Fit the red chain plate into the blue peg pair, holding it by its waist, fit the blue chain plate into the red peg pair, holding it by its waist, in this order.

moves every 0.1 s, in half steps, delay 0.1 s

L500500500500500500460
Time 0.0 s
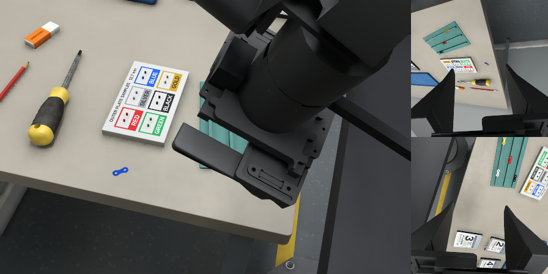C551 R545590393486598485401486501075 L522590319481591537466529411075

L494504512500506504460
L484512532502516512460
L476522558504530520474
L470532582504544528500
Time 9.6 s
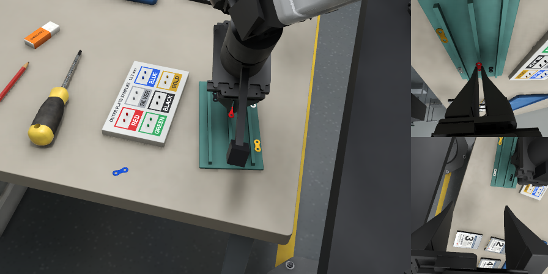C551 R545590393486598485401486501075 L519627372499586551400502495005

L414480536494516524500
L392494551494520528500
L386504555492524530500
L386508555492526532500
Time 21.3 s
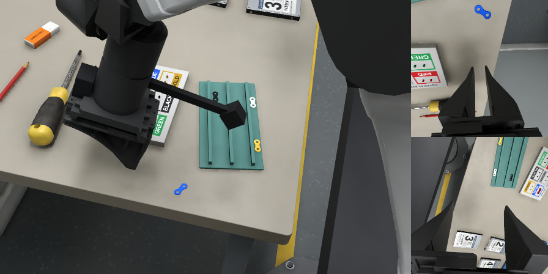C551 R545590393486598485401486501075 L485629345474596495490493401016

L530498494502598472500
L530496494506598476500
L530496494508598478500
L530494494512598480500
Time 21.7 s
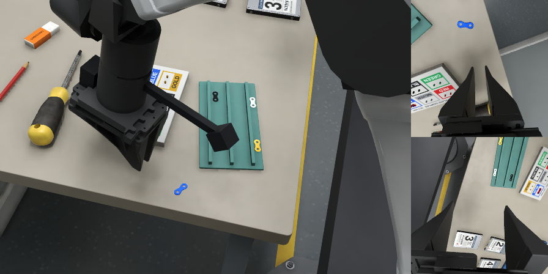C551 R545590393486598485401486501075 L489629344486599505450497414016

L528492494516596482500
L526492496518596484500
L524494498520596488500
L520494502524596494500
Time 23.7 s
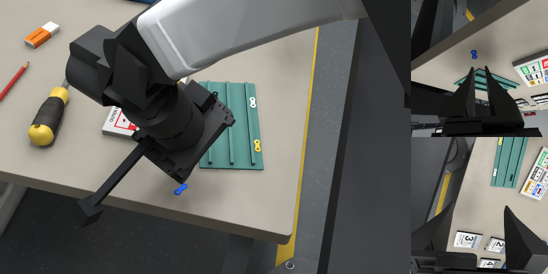C551 R545590393486598485401486501075 L502631341530586542421497561016

L498502506504502500500
hold
hold
L502506498498502498500
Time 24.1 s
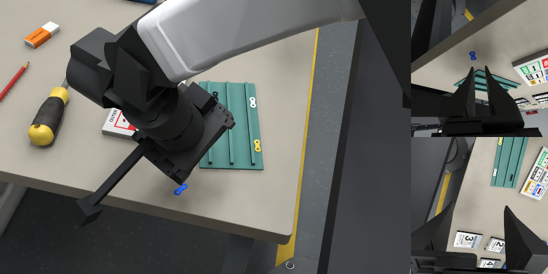C551 R545590393486598485401486501075 L501631342529586543421497562016

L502512492494502496500
L504518490492502494500
L504522490490502492500
L502522490
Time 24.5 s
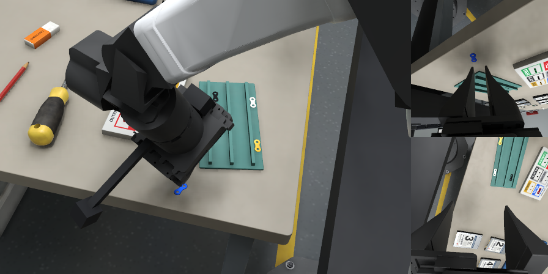C551 R545590393486598485401486501075 L502633341531586541421499562016

L500522494
L500518494
L500514496
hold
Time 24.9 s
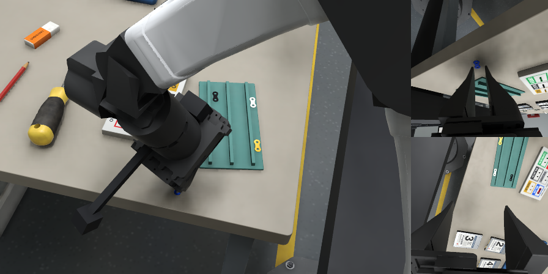C551 R545590393486598485401486501075 L502636340534586539421503562016

L498508498
hold
hold
hold
hold
L496508496
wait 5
L496510498
hold
L496510496
hold
hold
hold
L496510498
hold
hold
L496512496
hold
hold
hold
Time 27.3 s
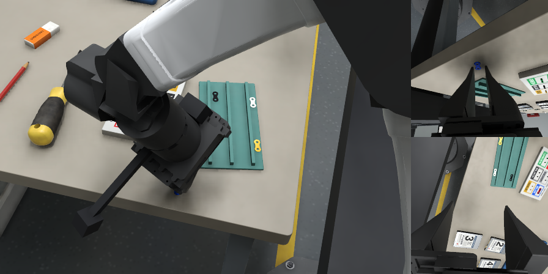C551 R545590393486598485401486501075 L502636341534585539422503562016

L496512496498502504493
hold
hold
hold
hold
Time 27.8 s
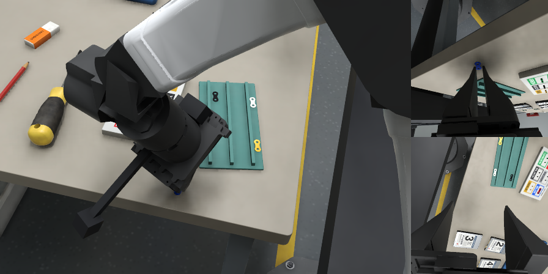C551 R545590393486598485401486501075 L503636341534585539422503562009

hold
L494512496498502504503
hold
L496512494496502502495
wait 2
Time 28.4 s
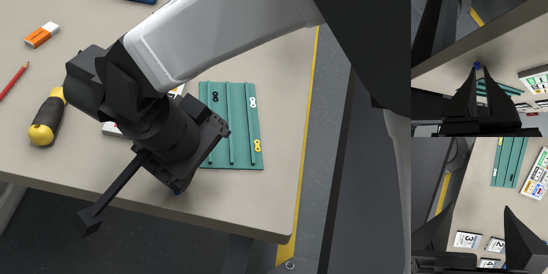C551 R545590393486598485401486501075 L503636341535585539422503562006

hold
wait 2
L496496496498502502500
L496482498502500500500
L494474500504500500500
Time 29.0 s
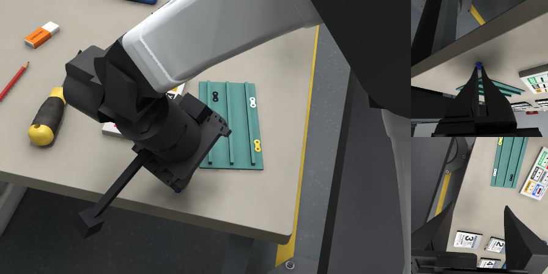C551 R545590393486598485401486501075 L503636341535585540421503562006

L494470500
L496476502504502500500
L500484500
hold
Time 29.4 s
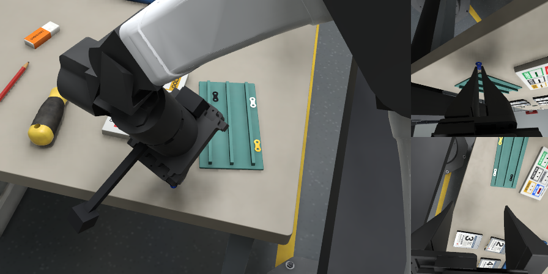C551 R545590393486598485401486501075 L501632341534584541421502562006

hold
L502484506502500500497
L498472512502496502500
L480454526506490510500
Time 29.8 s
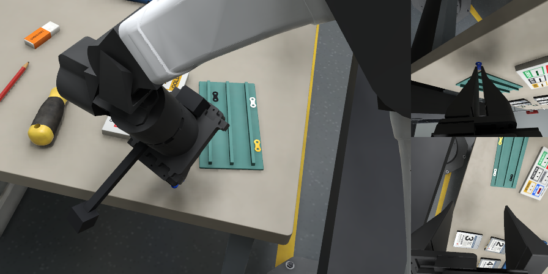C551 R545590393486598485401486501075 L501631341534584541422501562005

L458442542510480518507
L436448572512464526500
L418462598514450530500
L411478612514440530500
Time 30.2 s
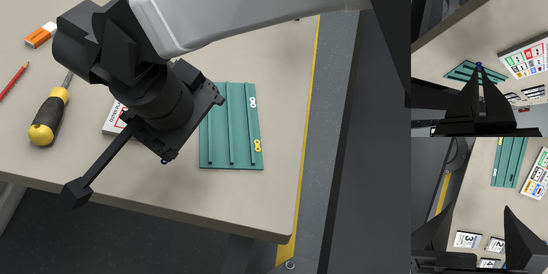C551 R545590393486598485401486501075 L496624349523585548416492554005

L409488612514436530500
L415496602512436526500
L422502586508440522500
L438512564506450516500
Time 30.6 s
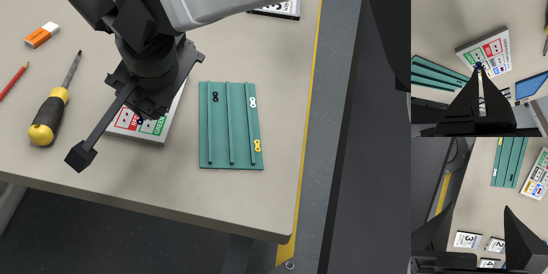C551 R545590393486598485401486501075 L486623364500584555407479532005

L454524540502460510500
L474532518498472504500
L486530504
L492520500
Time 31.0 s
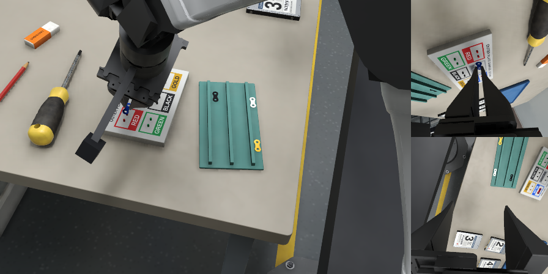C551 R545590393486598485401486501075 L482628368490584553404477518005

hold
hold
L496504502500496500500
hold
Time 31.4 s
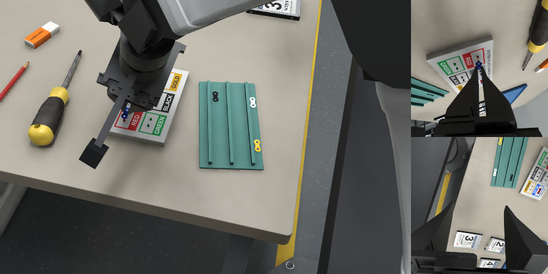C551 R545590393486598485401486501075 L482629368488584553404476516005

hold
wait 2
L496504508504500502500
L496506514508500502500
L498510516510500502500
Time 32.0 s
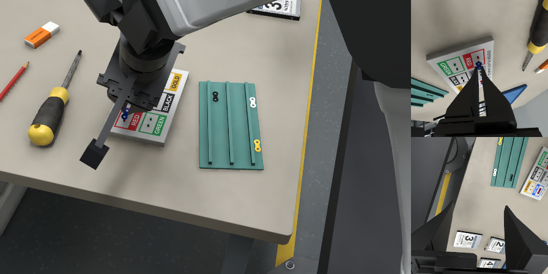C551 R545590393486598485401486501075 L482629368488584553404477515005

L500512516510500502500
L502512514
L502510510508500500500
hold
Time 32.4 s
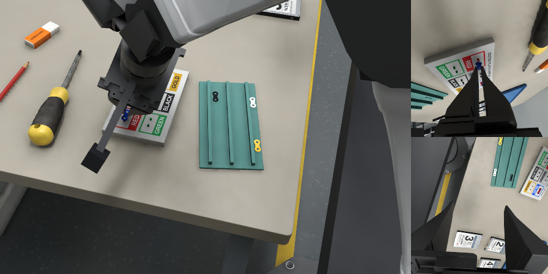C551 R545590393486598485401486501075 L482631369488582555404475515005

hold
hold
hold
hold
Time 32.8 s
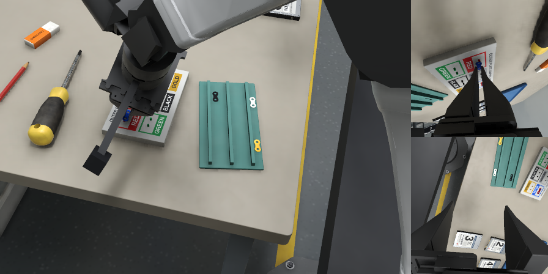C551 R545590393486598485401486501075 L482631369487581557404475515005

hold
L498504502500502502500
L496504502500502504500
L494506500
L494506500498502504500
L492506500
L492504500496500504500
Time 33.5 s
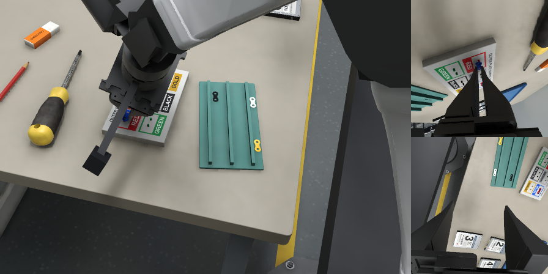C551 R545590393486598485401486501075 L482632369487581557404474515005

L492502504498502502500
L492500508500502502500
L490498504500502504500
L488496502500500508500
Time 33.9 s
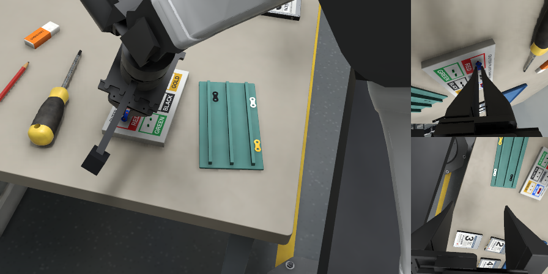C551 R545590393486598485401486501075 L481632369487582556404475515005

L492500502502500506500
L496506504502500502500
L498506506
L498506506502500500500
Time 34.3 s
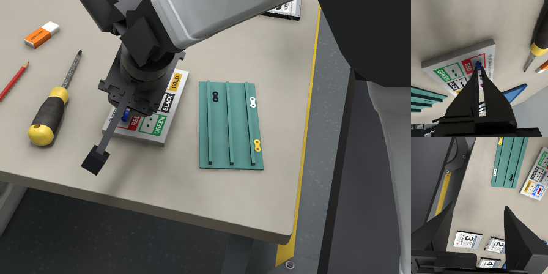C551 R545590393486598485401486501075 L481632369487582556404475515005

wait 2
L490498504502498506500
L486492500504496510500
L486494496500496510500
L488498492498498510500
L492498498498498506500
L494500504500500502500
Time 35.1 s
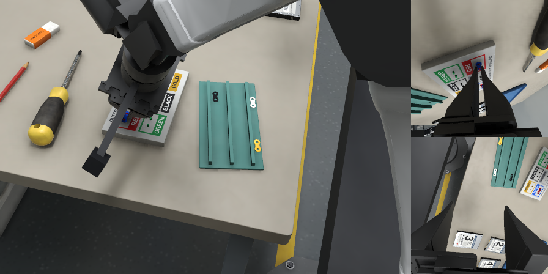C551 R545590393486598485401486501075 L481632369486581556405473515005

L490498502500500504500
L486496498500500508500
L492500500500500506500
L498504504502500502500
L500504504502500500500
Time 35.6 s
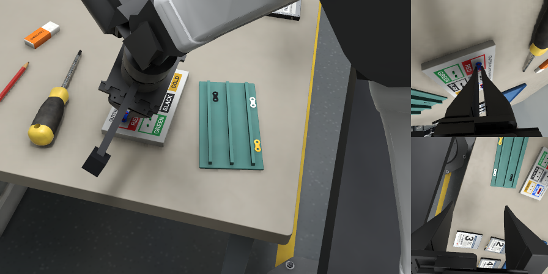C551 R545590393486598485401486501075 L481632369486581557405473515005

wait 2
L508508498496500492500
L516512494490500484500
L516512490488500478500
L512512488488500474500
L506510494494500472500
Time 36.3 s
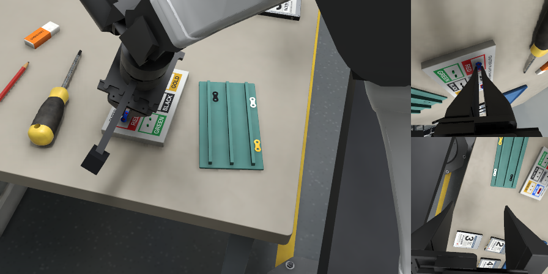C551 R545590393486598485401486501075 L481632369489583554404477515005

L502508498496500476500
L502506500498500482500
hold
hold
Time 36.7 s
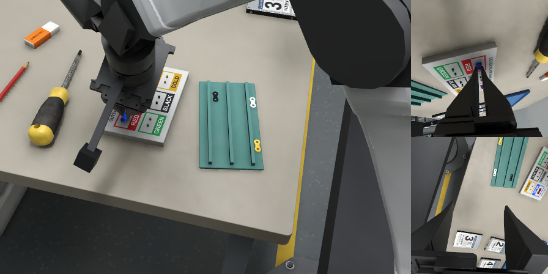C551 R545590393486598485401486501075 L481633369498585553402488515005

L502500500500500498510
L502492500502500498507
L506482496
L508468496500498498500
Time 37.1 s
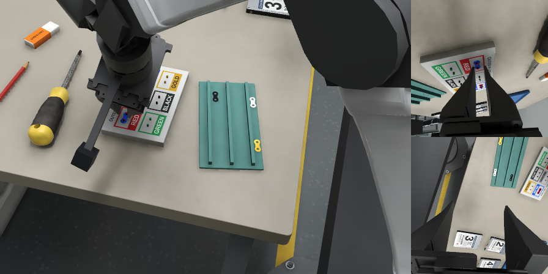C551 R545590393486598485401486501075 L480632369498585553402488515012

L522448498500498502500
L538432500502494506500
L568438496504488510500
L600454492506482512500
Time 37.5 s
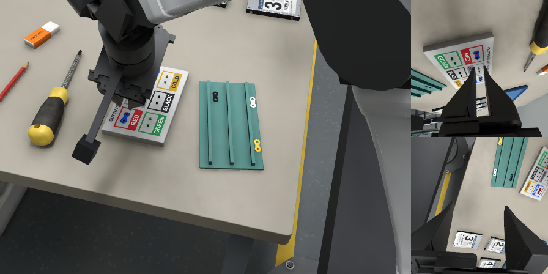C551 R545590393486598485401486501075 L483625370496584555402486515012

L622472481506478512500
L632482477506474510500
L632486475506470510500
L628490475506468510500
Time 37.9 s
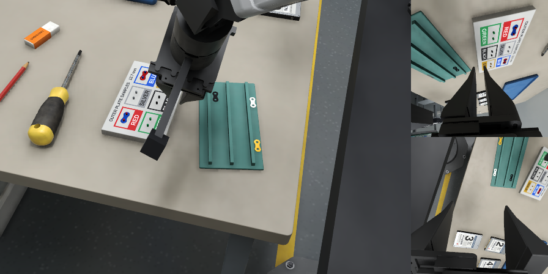C551 R545590393486598485401486501075 L505621366491583554402483511012

L614496477506468510500
L596506480508468510500
L564524486
L534540490506476506500
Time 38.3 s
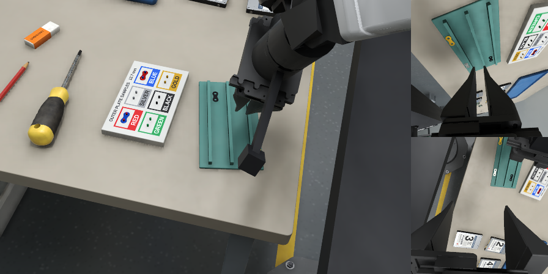C551 R545590393486598485401486501075 L526622362484583554402480503012

L512544494502482504500
L500538496500486502500
L496524500
hold
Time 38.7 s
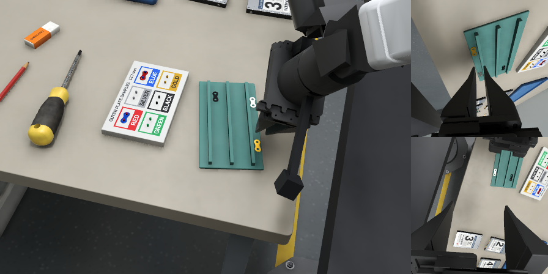C551 R545590393486598485401486501075 L529629360480584551402479496012

hold
hold
hold
hold
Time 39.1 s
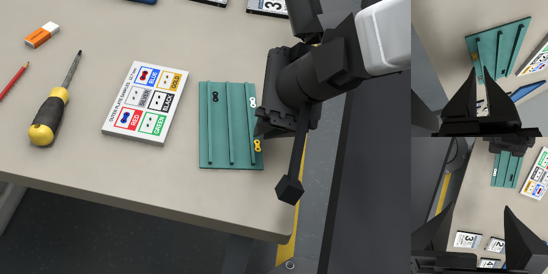C551 R545590393486598485401486501075 L529629360479583551402479495012

hold
L496504502502498502497
L494508502504496502500
L494514502504496504497
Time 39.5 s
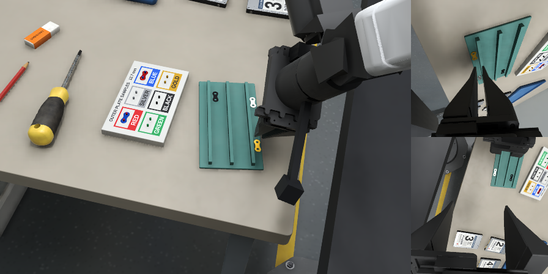C551 R545590393486598485401486501075 L529630360479583551402479495008

L494516500
L494516502502496504497
L492514502
L494510502502496502500
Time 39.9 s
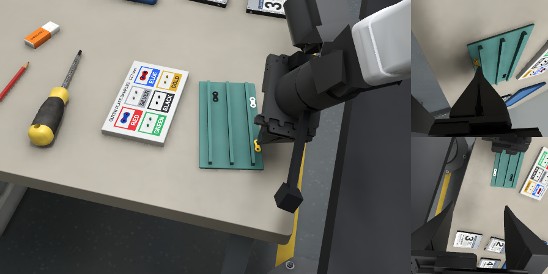C551 R545590393486598485401486501075 L529633359478583551403478494000

L496508500
hold
L496504502
hold
